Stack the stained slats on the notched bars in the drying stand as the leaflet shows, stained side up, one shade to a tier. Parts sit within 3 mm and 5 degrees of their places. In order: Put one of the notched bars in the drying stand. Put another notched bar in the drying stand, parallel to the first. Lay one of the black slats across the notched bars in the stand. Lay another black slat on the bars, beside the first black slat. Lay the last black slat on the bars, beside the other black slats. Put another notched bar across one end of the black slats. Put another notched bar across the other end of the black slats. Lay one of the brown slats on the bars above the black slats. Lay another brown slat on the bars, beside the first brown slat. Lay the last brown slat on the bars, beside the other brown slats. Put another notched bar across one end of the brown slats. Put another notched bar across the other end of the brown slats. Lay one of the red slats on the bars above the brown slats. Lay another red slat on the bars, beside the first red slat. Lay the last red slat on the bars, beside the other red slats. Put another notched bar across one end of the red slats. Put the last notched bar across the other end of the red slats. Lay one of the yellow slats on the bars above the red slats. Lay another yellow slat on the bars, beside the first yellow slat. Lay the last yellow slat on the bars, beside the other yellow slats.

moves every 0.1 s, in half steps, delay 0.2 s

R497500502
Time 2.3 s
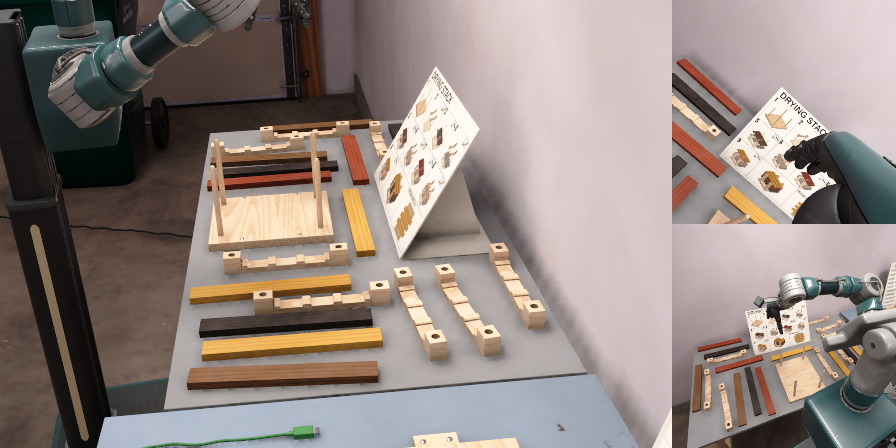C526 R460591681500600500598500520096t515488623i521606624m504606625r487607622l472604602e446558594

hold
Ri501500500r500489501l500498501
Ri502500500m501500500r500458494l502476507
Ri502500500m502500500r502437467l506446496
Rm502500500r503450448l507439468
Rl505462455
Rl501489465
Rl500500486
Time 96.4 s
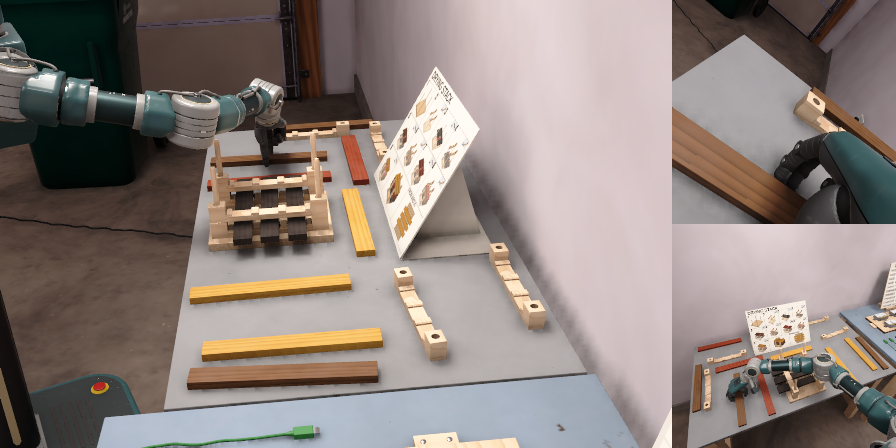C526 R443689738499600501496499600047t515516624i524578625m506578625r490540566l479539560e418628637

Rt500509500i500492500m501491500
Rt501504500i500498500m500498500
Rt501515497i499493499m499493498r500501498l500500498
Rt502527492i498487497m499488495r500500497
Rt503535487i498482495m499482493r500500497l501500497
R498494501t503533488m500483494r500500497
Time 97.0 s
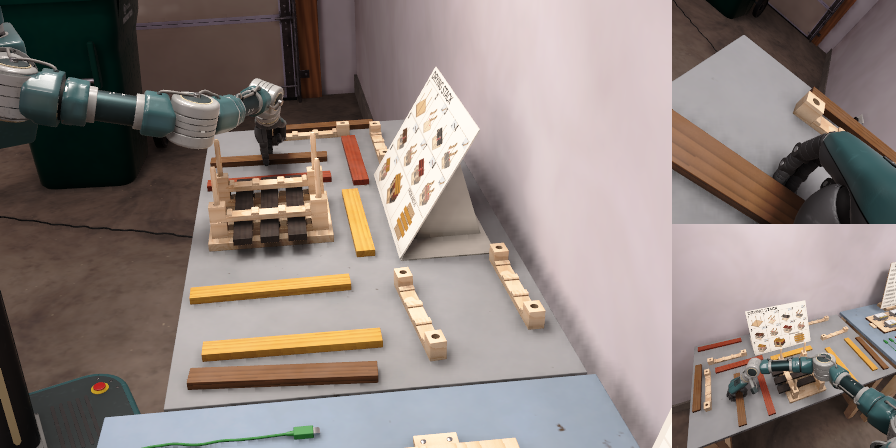C526 R443689738499600501496499600036t515522624i524573625m506573625r490540565l479539560e418628637

R497474499t504533488i498481495m500482494r500500497l501501497
R496446498500504500500r500500497
R497416495502516499500r500500497l500500498e516450477
R498398489500528500500i498483495m499483494r500500497l500500498e518434469
R497390481500534500500e517432467
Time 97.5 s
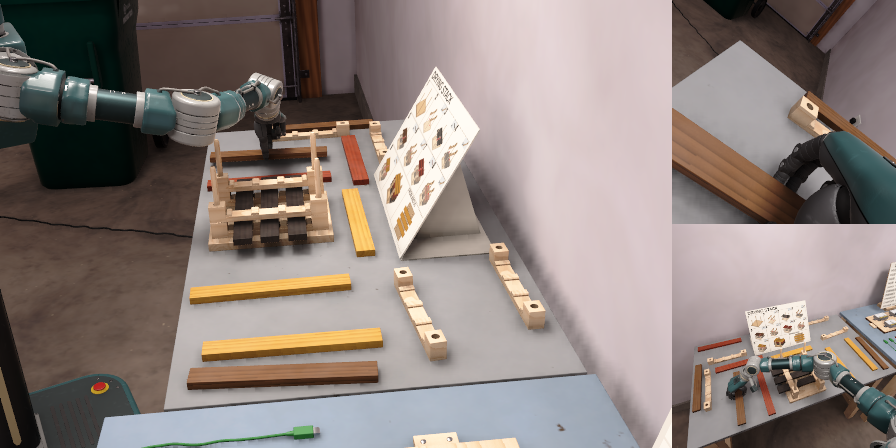C526 R443683738499600501497499600032t515524624i523571625m506571625r490540561l479540555e419625636

R495394474500538500500t503532488m499484494r500501498l500501498e512436463
R495402463500540500500i499484496m500485495e509436458
R494410454498538501500
R492424441498538501500t503531489r499501499l500501499
R493438431500538500500
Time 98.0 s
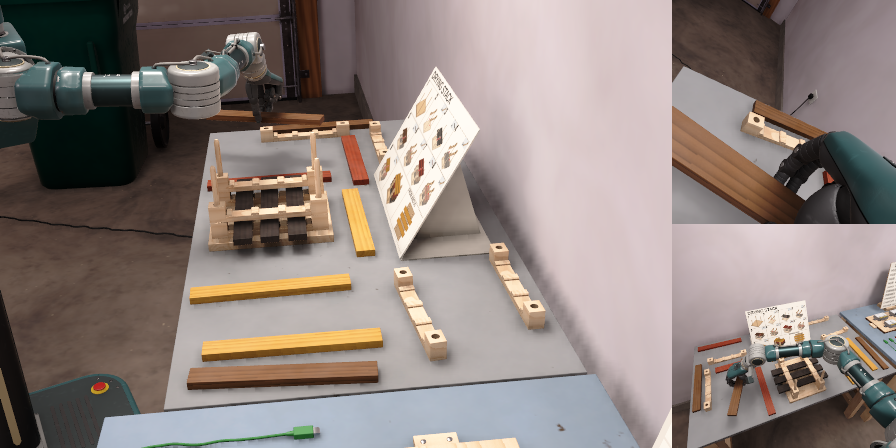C526 R443656732500600502529498596032t515524624i523571625m506571625r491541557l479540552e423607625

R493456421500538500500t503530490i498484496r499501499l500501499
R492470415498538501500t503529490i498485496r500502499
R491486410498538501500m499485495
R491498410498538501500e485494429
R491508410498540501500e482496428
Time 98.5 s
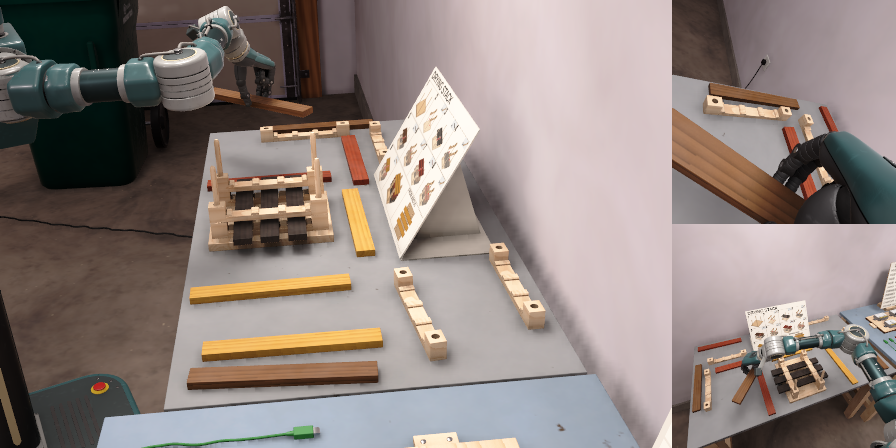C526 R441641712501600502561498580032t515524624i524571625m507571625r490542556l478542551e422598607

R491516410498540501500t502528491m499486495e479502432
R492522407498538501500e476508434
R492524407498538501500
R491528406498538501500
R490532404498538501500
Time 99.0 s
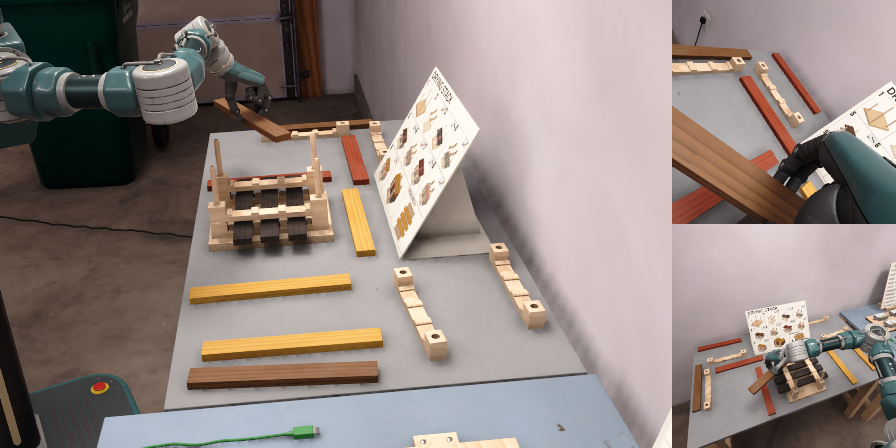C526 R440644687501600502585498552032t515524624i523571625m506571625r490543556l478542551e417598588

R490540401498538501500
R491546406498536501500
R492554419498530501500
R494558439498524501500
R494552466498514501500
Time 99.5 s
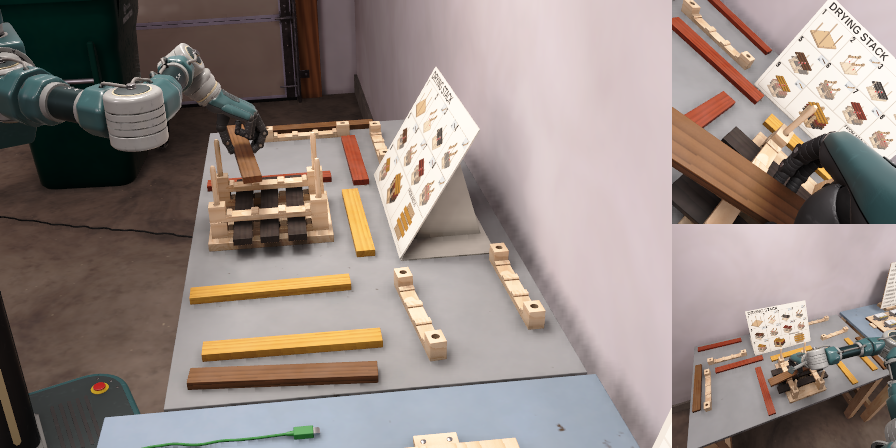C526 R439654660501600502598498519032t515524624i523571625m506571625r490543556l478542551e407603571

R496540486e493508493
R498522497e497500495
hold
hold
hold
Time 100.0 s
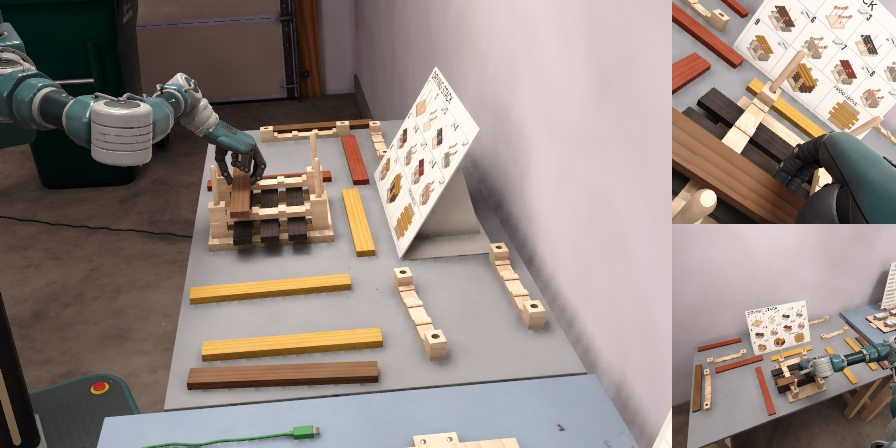C526 R438666651501600501600499508032t515524624i523571625m506571625r490543556l478542551e403606566

hold
R497504502499500498500
R495512503
R495520503499500498500
R497524502
R497520499
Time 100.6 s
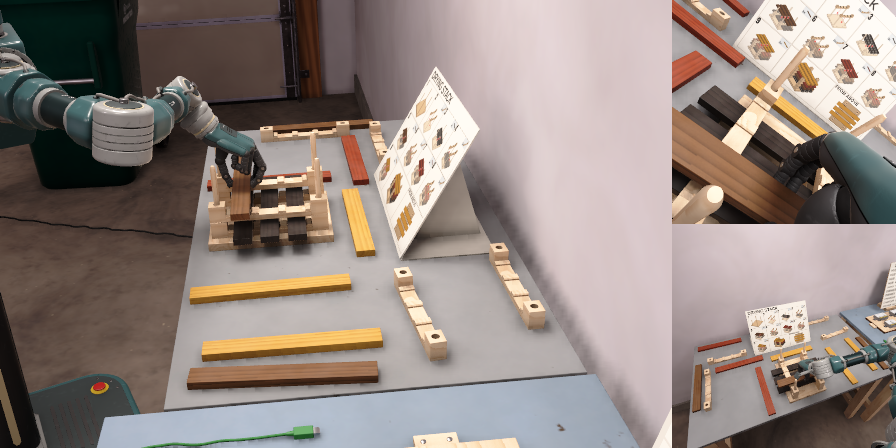C526 R438668651501600501600499508032t515524624i523571625m506571625r490543556l478542551e403607566

R497514499
R497510499
R497506502
R497502502
hold
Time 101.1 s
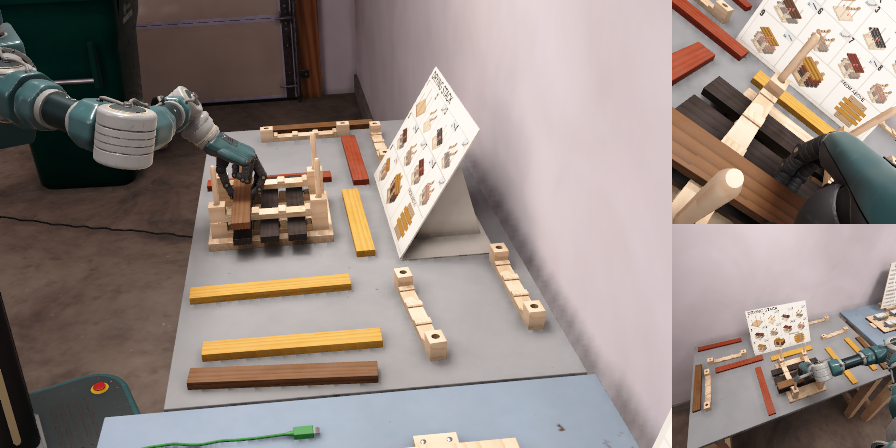C526 R438672651502600500600498508032t515524624i523571625m506571625r490543556l478542551e404608567

Rt503529490m500485495
hold
Rt502522493i499488497m500489496
R498500501t500508498i500496499m500496499
Rt500499500i500501500m500501500
R498498501t500499500
Rt500499500i500502500m500502500
R498496501t500498500i500502500m500502500
R498490501t500494500i500506500m500506500r500499501l500499501
R499470498t500494500i500505500m500505500r500499502
R502450492499502498500t501496500i500502500m500502500r500498506l501498505
R512436471499512498500r500499504l501499503
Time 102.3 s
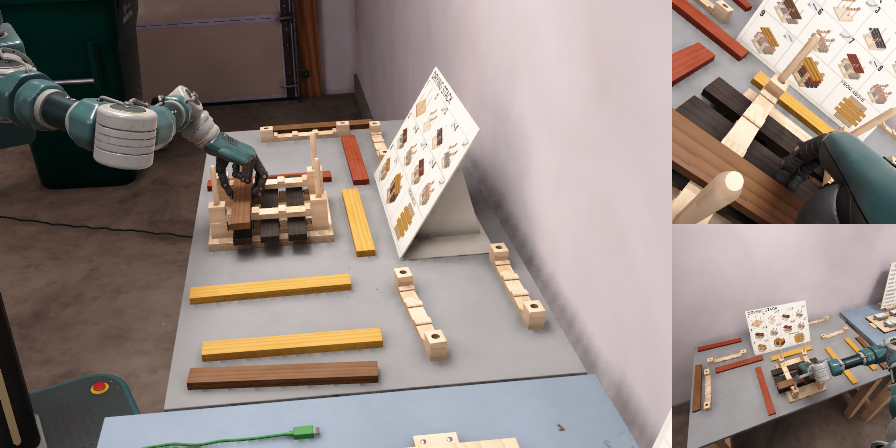C526 R438672651502600500600498508041t514519624i523575625m506575625r490543556l478541551e404608567

R525432448500522500500r500499507l501498504
R537450425500530500500l500499504
R543474412500532500500
R546494406500534500500r500500502l500501503
R546504406500534500500
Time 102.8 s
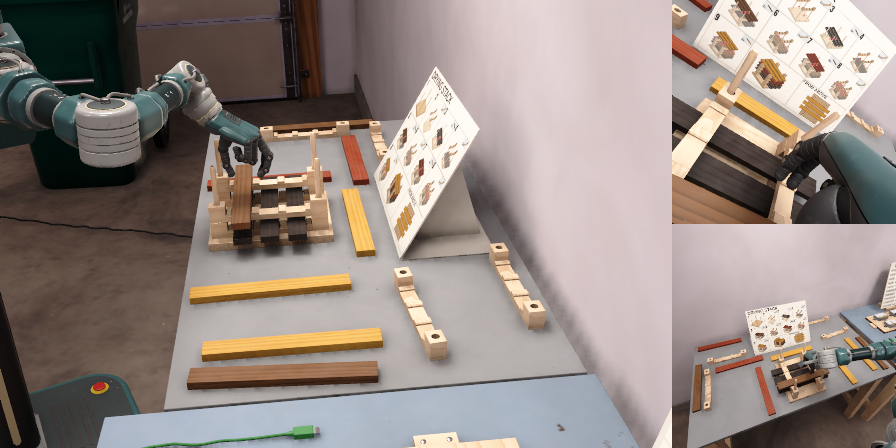C526 R444657640502600500600498493047t515515624i523577625m506577625r490540564l479539557e398604560

R545512408500536500500
R544516407499536498500
R541518406499536498500
R537518407499538498500
R532518407500538500500
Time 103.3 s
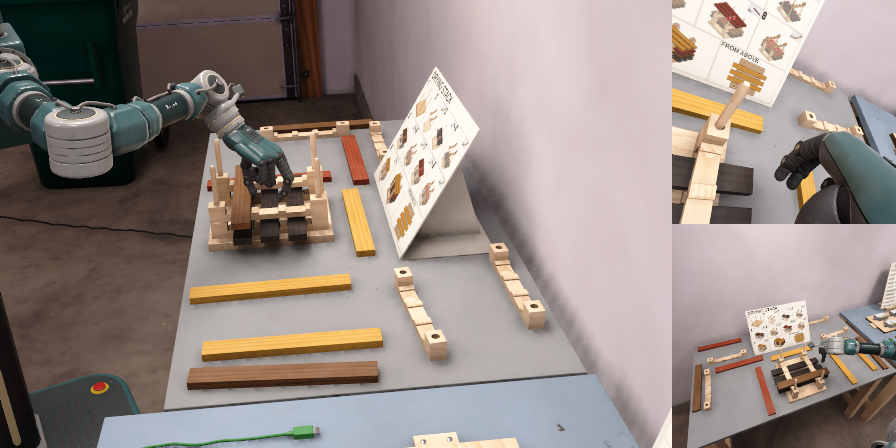C526 R457659615502600500592499462047t515515624i523577625m506577625r490540566l478539560e389605553

R528518408500536500500
R524518405499536498500
R521516405499538498500
R519516404500538500500
R516518404500538500500
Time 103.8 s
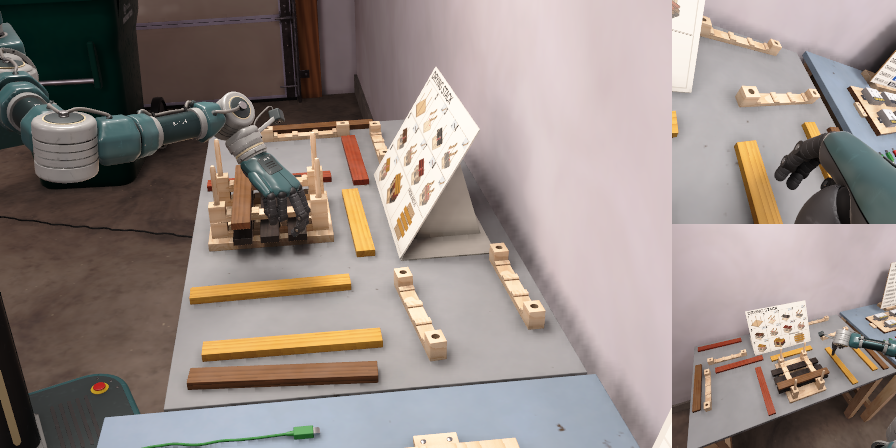C526 R466664589501600500574499432047t515515624i523577625m506577625r490540566l478539560e385605550

R509518401499538498500
R506518400499536498500
R503516398499536498500
R501516396500536500500
R499516396500536500500
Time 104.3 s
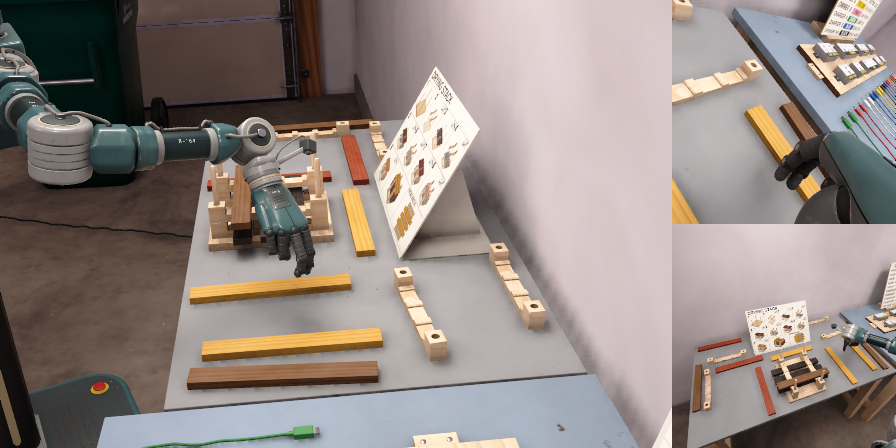C526 R471670562501600500546500411047t515515624i523577625m506577625r490540566l478539560e383605549

R497518397498534501500
R495518398497532499500e517500511
R494516396499530498500
R495514405499524498500
R494514418500518500500
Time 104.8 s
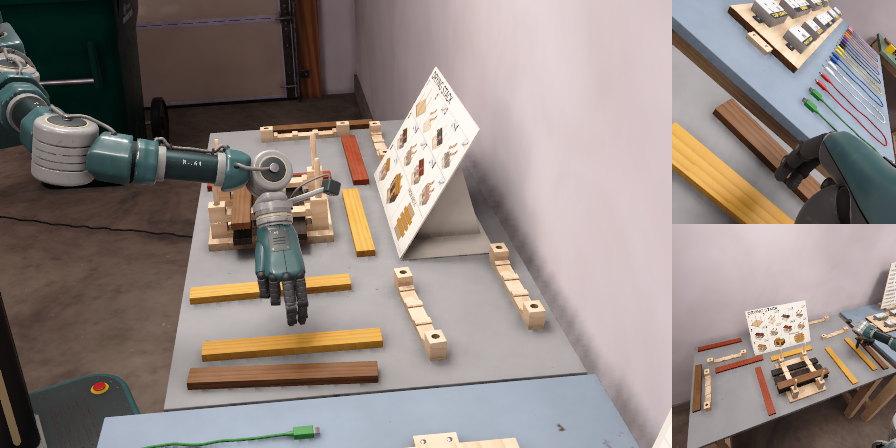C526 R471675533500600500514500401047t515515624i523577625m506577625r490540566l478539560e385606550

R496514443500510500500
R497514466
R497508488497500499500
hold
hold
